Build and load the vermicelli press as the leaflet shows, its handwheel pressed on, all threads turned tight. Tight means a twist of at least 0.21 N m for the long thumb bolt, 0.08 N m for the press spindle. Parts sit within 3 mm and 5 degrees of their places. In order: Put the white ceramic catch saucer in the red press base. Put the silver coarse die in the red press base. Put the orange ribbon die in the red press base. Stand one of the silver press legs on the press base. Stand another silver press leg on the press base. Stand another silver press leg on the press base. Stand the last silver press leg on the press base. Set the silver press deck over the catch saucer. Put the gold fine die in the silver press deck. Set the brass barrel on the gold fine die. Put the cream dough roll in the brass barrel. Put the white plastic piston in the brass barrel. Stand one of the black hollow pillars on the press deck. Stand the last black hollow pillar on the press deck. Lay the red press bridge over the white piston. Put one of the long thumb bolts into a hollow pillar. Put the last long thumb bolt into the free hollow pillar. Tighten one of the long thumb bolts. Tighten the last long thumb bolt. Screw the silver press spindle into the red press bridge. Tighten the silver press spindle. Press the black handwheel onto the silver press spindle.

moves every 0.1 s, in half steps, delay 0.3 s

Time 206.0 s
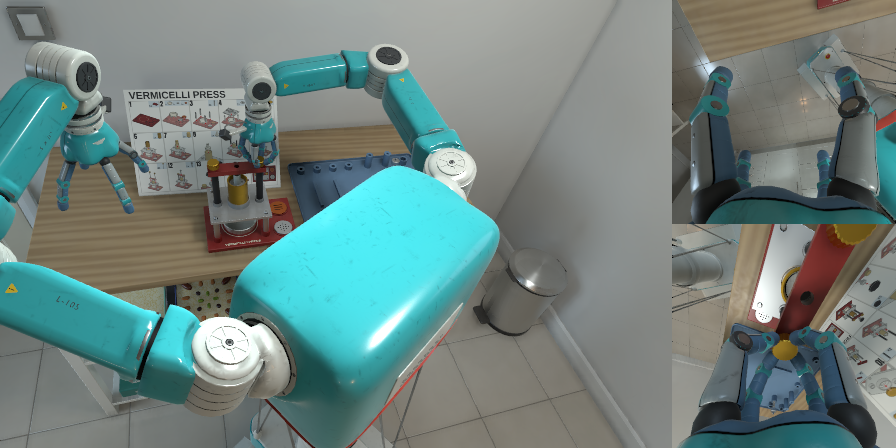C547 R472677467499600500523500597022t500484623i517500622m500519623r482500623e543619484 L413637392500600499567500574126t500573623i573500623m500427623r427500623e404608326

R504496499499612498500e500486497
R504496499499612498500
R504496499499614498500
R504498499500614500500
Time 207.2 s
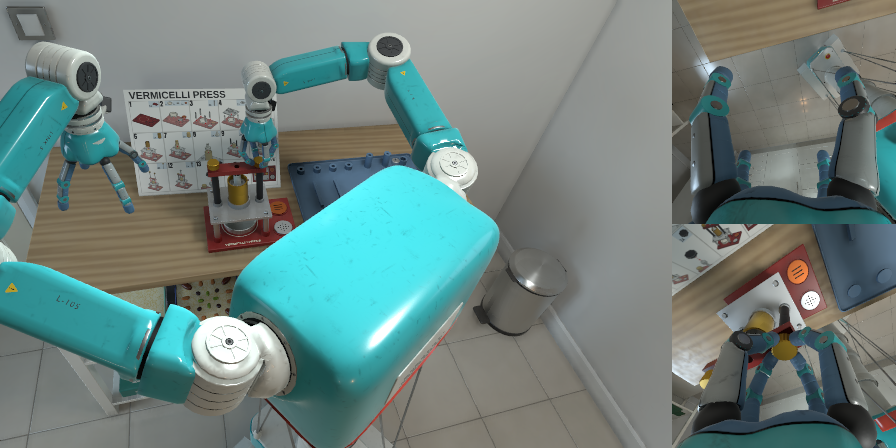C547 R472677468499600499541500409022t500484623i517500622m500519623r482500623e543611482 L413637392500600499567500574126t500573623i573500623m500427623r427500623e404608326

R503496498500612500500t500511495i485500493m500483492r516500492
R503496498500610500500t500504499i495500498m500494498r506500498e499478491
R503496498499606498500t500499500i501500500m500501500r499500500
R503496498499566498500t500498500i502500500m500502500r498500500
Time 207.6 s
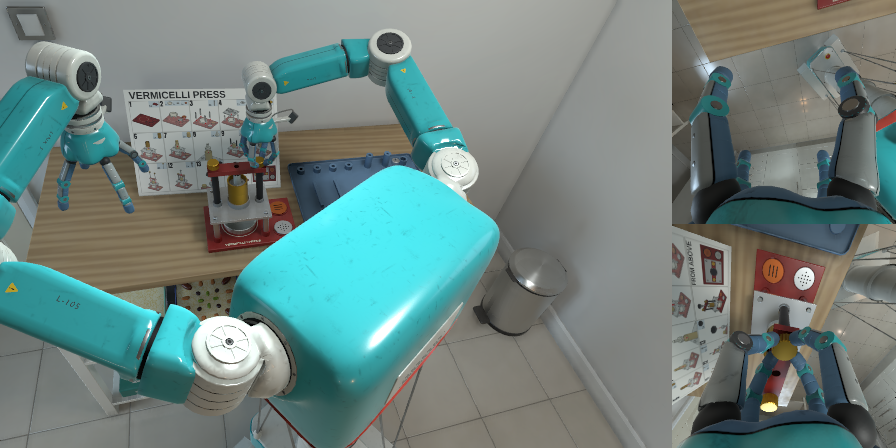C547 R472677468499600500461499408022t500484623i517500622m500519623r482500623e542609481 L413637392500600499567500574126t500573623i573500623m500427623r427500623e404608326

R502498499500518500500t500497499i503500499m500503499r497500499
R502498499501460502500t500496499i504500499m500503499r497500499
R500498497501414502500t500495500i505500500m500504500r496500500
R502496499500394500500i504500501m500502500
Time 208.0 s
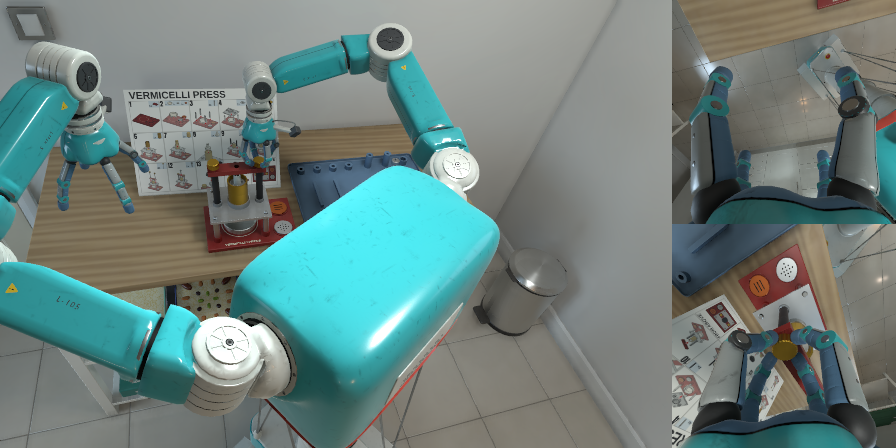C547 R472677467499600500416499446026t500482623i519500623m500521624r479500624e542605480 L413637392500600499567500574126t500573623i573500623m500427623r427500623e404608326

R502498499500390500500t500497501
R502496499501392502500
R502498499501390502500
R502496499500390500500
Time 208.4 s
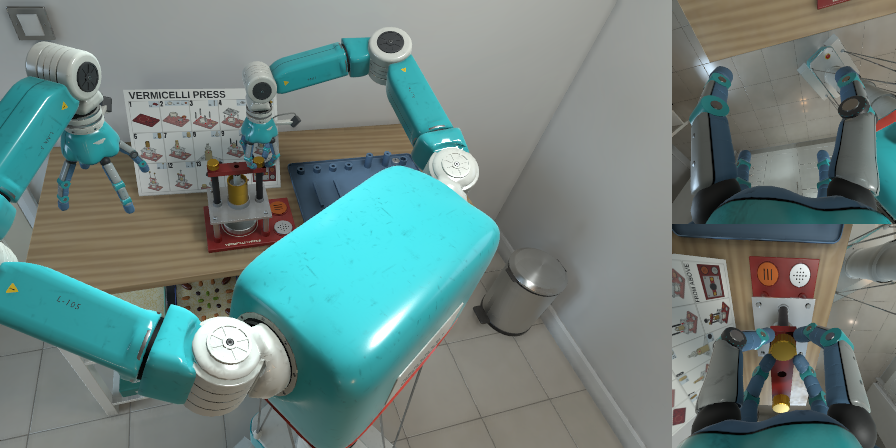C547 R472677467499600499462499407034t500477623i524500623m500524623r476500623e542608481 L413637392500600499567500574126t500573623i573500623m500427623r427500623e404608326

R502498499500390500500e500510503
R502498499501392502500
R502498499501392502500
R502496499500392500500
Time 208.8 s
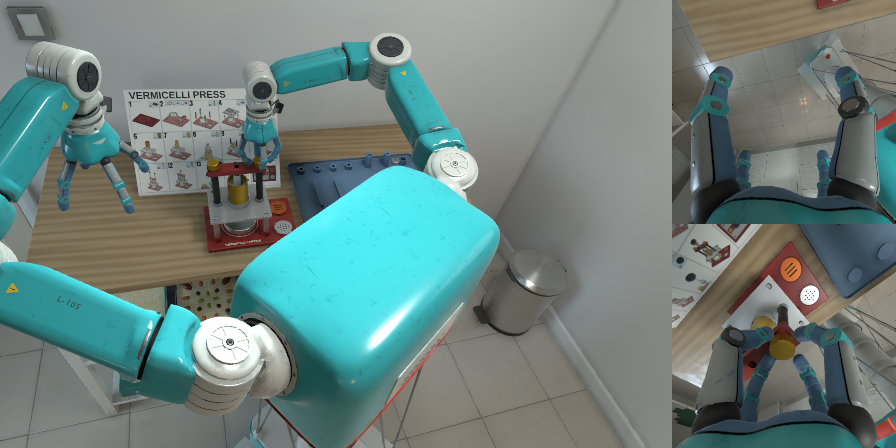C547 R472677467499600499532499405035t500476623i524500623m500524623r476500623e543612482 L413637392500600499567500574126t500573623i573500623m500427623r427500623e404608326

R502496499501390502500
R500498497501390502500
R502498499500390500500
R502496499500392500500e501506502
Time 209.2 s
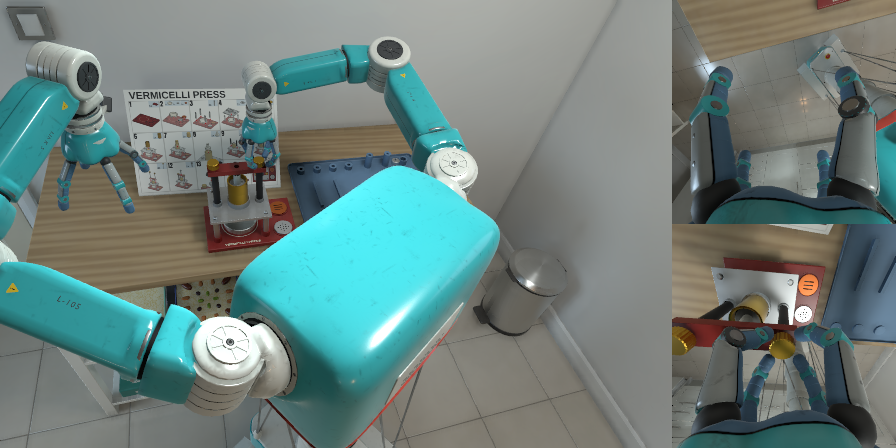C547 R472677468500600499594500466035t500476623i524500623m500524623r476500623e543614483 L413637392500600499567500574126t500573623i573500623m500427623r427500623e404608326

R502498499501390502500
R500496497501390502500
R502498496500390500500
R502498499500390500500
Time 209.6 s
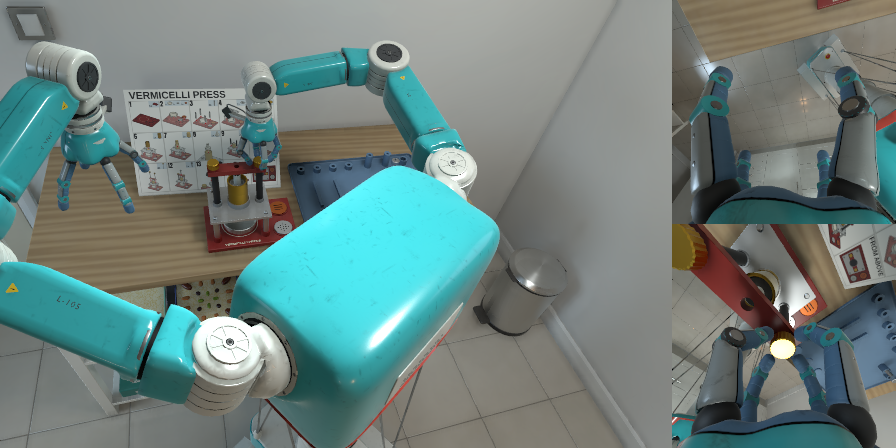C547 R472677468500600499589500545035t500476623i524500623m500524623r476500623e543616483 L413637392500600499567500574126t500573623i573500623m500427623r427500623e404608326

R502498499500392500500
R502496499501390502500e501506502
R502496499501390502500t500505500i496500500m500496500r504500500
R502496499500390500500r505500500
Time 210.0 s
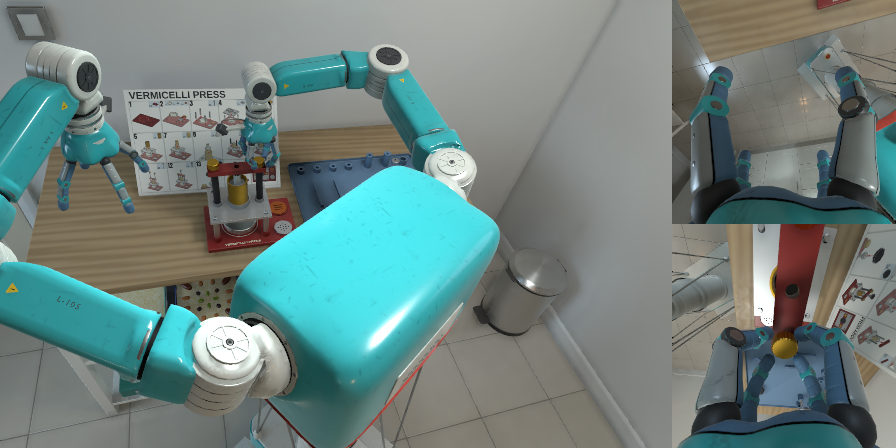C547 R472677468500600500530500596035t500476623i524500623m500524623r476500623e543619484 L413637392500600499567500574126t500573623i573500623m500427623r427500623e404608326

R502498499500398500500t500506500i495500500m500496500r505500500
R502498499500436500500t500506500i495500500m500495500r505500500
R502498499500476500500t500505500i495500500m500495500r505500500
Rt500500499i500500499m500499500r506500500
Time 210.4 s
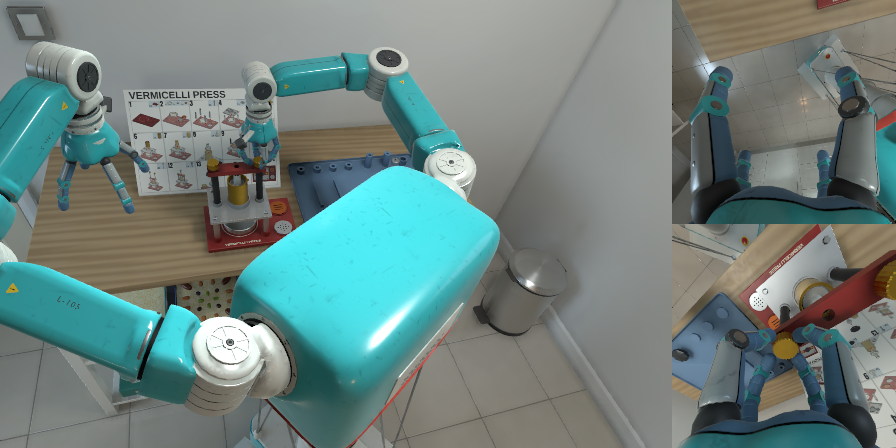C547 R472677467500600500451500587028t500480623i522500623m500521623r479500623e543620484 L413637392500600499567500574126t500573623i573500623m500427623r427500623e404608326

Rt500503499i498500499m500498499r502500499
Rt500509496i490500495m500490495r509500495
Rt500513494i483500492m500484492r515500492
R502496499500524500500i483500492m500484492
R502496499500564500500i484500493m500484493e502490499
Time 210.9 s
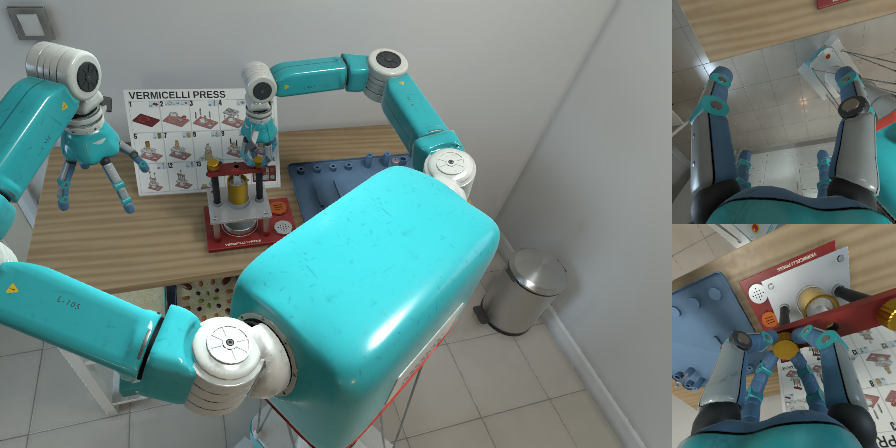C547 R472677467499600500435500576025t500482624i520500623m500520624r482500624e543621484 L413637392500600499567500574126t500573623i573500623m500427623r427500623e404608326

R502496499500592500500
R502496499500602500500
R502496499500602500500
R503496500500604500500
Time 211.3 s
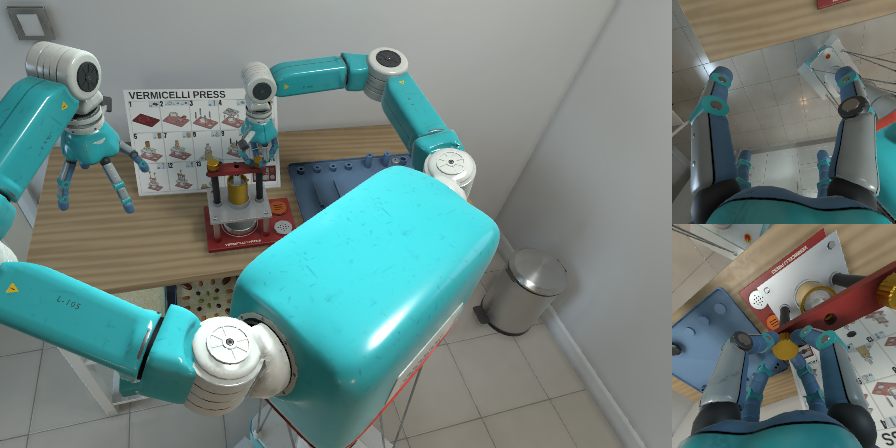C547 R472677467500600500453500588022t500483623i519500623m500519623r483500623e543621484 L413637392500600499567500574126t500573623i573500623m500427623r427500623e404608326

R503496500500604500500t500513494i483500492r515500492
R503496500500604500500t500514493i481500491m501482491r517500491e500486497
R503496500499602498500t500515492i479500489m501480489r519500489
R503496500499604498500t500516492i478500489m501479489r520500489
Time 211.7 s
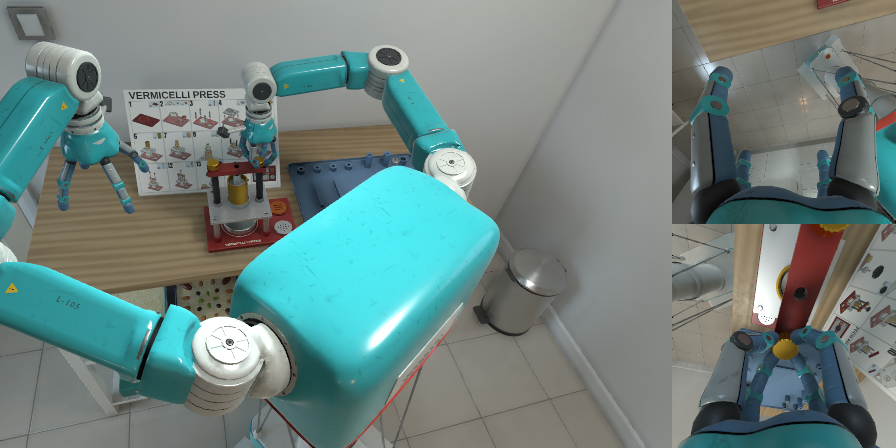C547 R472677467499600500535501593022t500483623i519500623m500518623r483500623e543619484 L413637392500600499567500574126t500573623i573500623m500427623r427500623e404608326

R503496500500604500500i479500489m501479489
R504496499502602499500m501479489
R504496499499602498500
R504498499499602498500e502482496
